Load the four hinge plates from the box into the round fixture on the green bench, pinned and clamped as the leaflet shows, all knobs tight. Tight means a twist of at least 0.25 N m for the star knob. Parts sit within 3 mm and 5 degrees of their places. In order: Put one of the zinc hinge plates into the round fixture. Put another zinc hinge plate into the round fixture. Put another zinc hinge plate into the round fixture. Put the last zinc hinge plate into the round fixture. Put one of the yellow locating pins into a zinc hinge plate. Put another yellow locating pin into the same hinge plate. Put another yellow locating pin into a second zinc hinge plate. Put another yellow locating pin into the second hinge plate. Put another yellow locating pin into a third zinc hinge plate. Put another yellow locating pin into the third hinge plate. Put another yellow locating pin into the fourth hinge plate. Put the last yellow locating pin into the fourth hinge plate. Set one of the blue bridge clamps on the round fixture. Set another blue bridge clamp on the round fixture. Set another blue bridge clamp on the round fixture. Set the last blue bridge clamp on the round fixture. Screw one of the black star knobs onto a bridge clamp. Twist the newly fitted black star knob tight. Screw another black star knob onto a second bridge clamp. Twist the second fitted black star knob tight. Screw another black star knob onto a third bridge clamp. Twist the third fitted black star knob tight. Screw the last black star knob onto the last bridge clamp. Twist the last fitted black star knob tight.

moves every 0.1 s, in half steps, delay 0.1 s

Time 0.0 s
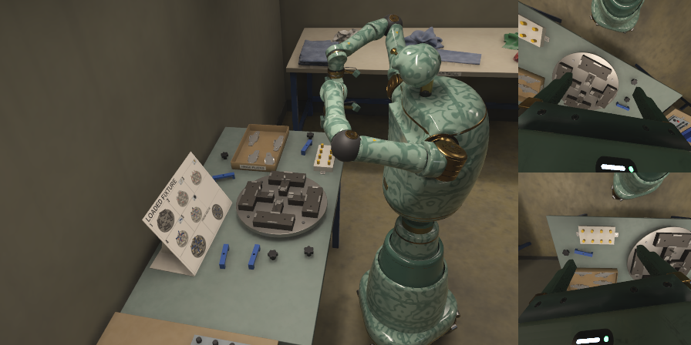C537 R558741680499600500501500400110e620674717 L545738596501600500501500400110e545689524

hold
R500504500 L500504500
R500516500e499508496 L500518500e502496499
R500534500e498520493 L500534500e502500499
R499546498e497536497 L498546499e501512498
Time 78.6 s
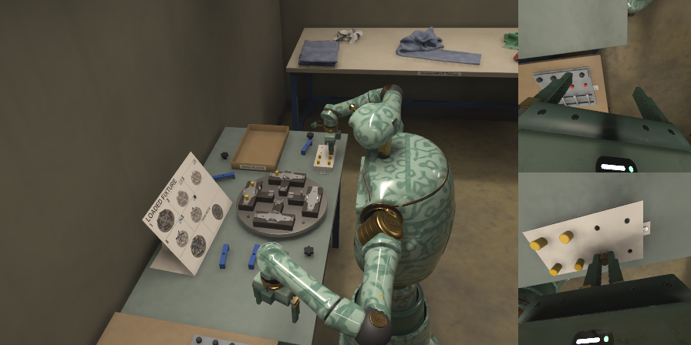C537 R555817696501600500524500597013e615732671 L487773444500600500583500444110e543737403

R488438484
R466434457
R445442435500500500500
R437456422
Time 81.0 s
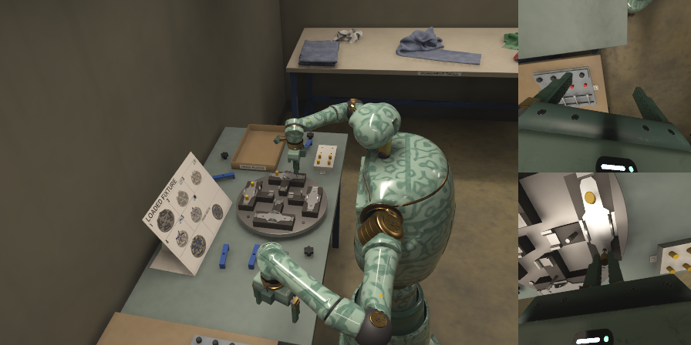C537 R511799641499600500524501597013e577746672 L487773444500600500583500444110e543737403

R500522500
R500524500
R501524498
R501516498
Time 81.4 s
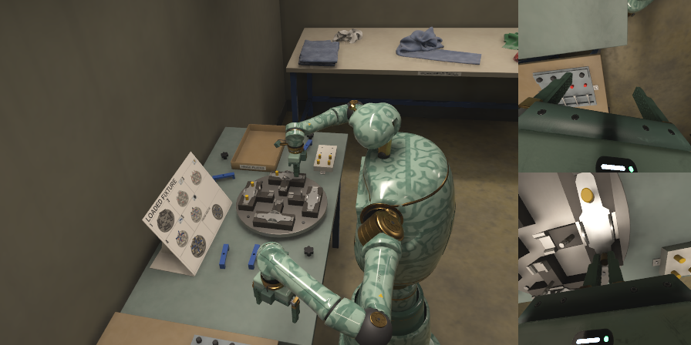C537 R511804641499600500524501597013e577748672 L487773444500600500583500444110e543737403

hold
hold
hold
R500500500500500500515
hold
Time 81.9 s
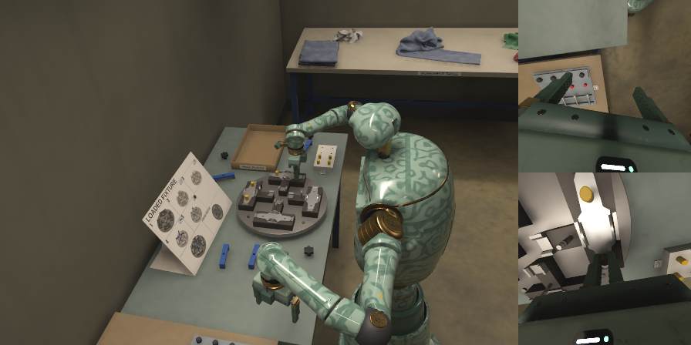C537 R511805641499600500524501597013e577749672 L487773444500600500583500444110e543737403

hold
hold
R502486501
R502464501
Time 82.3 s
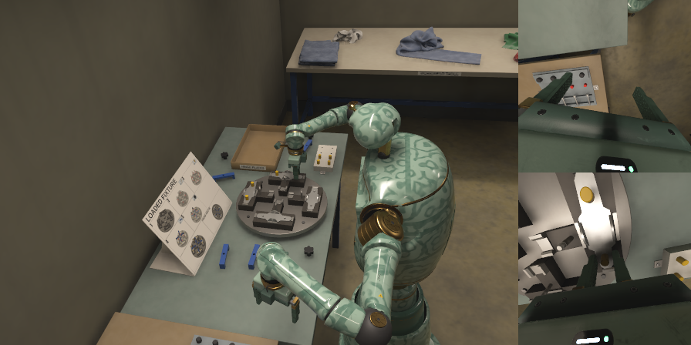C537 R510805641499600500524500597028e577749672 L487773444500600500583500444110e543737403

R512448518
R527446545
R543460570
R554480583
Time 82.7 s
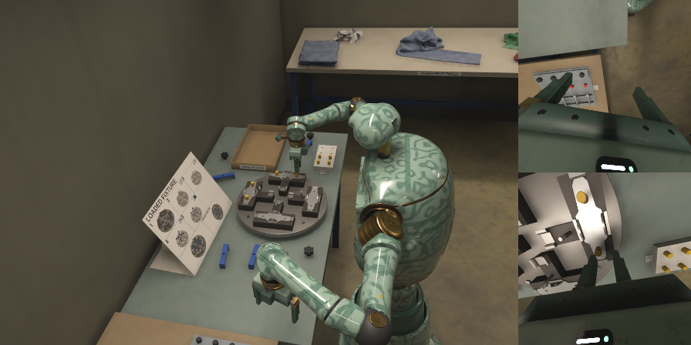C537 R513796645498600500524500597028e581744673 L486773444500600500583500444110e543737403

R556500588501500498500
R556512590
R554520588501500498500
R554524588
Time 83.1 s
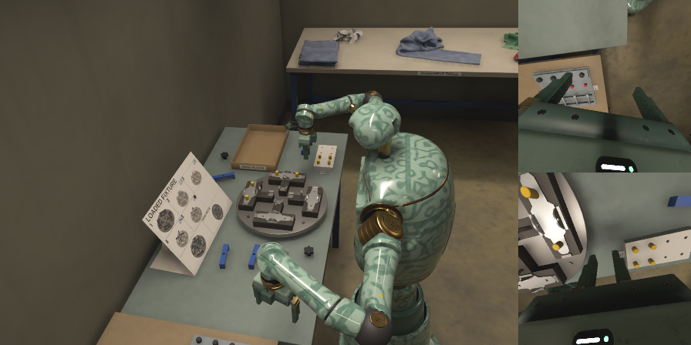C537 R525795664499600500524500597028e597739674 L487773444500600500583500444110e543737403

R553526585
R551528579501500498500
R542528566
R529522545
